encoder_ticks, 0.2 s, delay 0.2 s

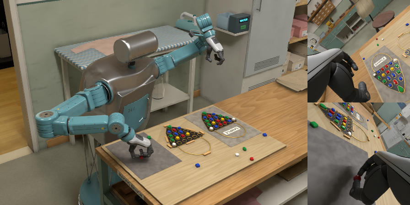R joints 125 87 -104 128 98 -56 -8, 455 -294 860, 0 0 -100, 67 74 0, 5, tips 18 32 106, 18 60 108, 7 43 69. L joints 134 65 -61 114 99 -105 41, 451 291 1116, 0 0 -100, -98 19 0, 21, tips 16 -22 107, 17 -72 108, 6 -44 74. Torso joints 139. Base. Camera 1322 -1333 1842, -54 70 -46, 79 62 1
3471,3043,867,3509,3161,1409,1955,5,18,32,106,18,60,108,7,43,69,3573,2788,1358,3342,3176,853,2515,21,16,-22,107,17,-72,108,6,-44,74,139,0,0,2048

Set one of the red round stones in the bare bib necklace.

3519,2797,812,3628,2807,1349,2696,0,18,36,104,19,53,104,7,43,65,3572,2789,1357,3343,3176,855,2514,21,16,-22,107,16,-72,108,6,-44,73,140,0,0,2048
